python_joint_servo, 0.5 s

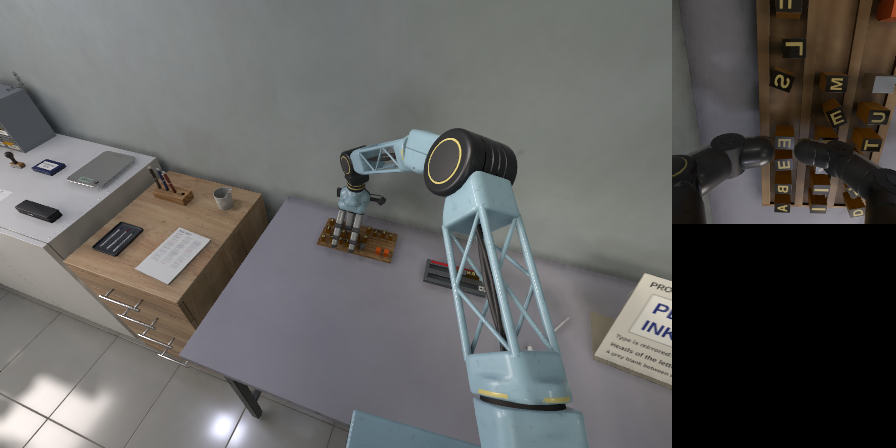R joints -12 66 26 67 -30 54 -132, 824 367 787, 1 0 -100, -100 9 -1, 16, tips 0 -21 158, 30 124 157, 0 19 161, -30 125 157. Torso joints 493. Camera 18 224 1645, 67 17 -72, 25 -97 0
arm.servo_j([-0.214, 1.143, 0.455, 1.167, -0.526, 0.937, -2.309])
arm.gripper.move(0.016)
arm.move_thumb(0.000, -0.021, 0.158)
arm.move_index(0.030, 0.124, 0.157)
arm.move_middle(0.000, 0.019, 0.161)
arm.move_ring(-0.030, 0.125, 0.157)
torso.move(0.493)

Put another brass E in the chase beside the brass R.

arm.servo_j([-0.215, 1.148, 0.453, 1.168, -0.528, 0.931, -2.307])
arm.gripper.move(0.015)
arm.move_thumb(0.000, -0.019, 0.158)
arm.move_index(0.030, 0.125, 0.157)
arm.move_middle(0.000, 0.017, 0.160)
